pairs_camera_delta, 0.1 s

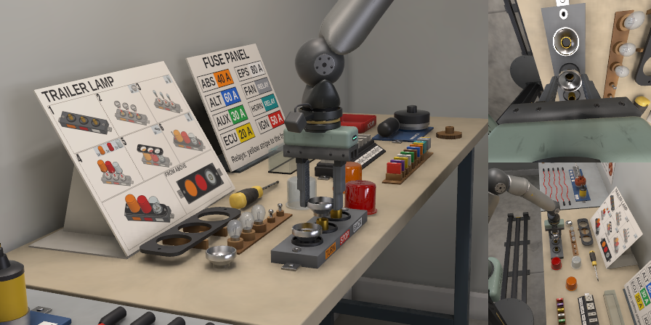R 125 61 1273, 3 97 23, -90 -7 43, 46. Camera 425, -4 -97 -23

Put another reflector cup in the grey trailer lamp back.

position x=+1 y=+3 z=+2 rotation rx=+0.1 ry=+0.1 rz=-0.1 grip=-5
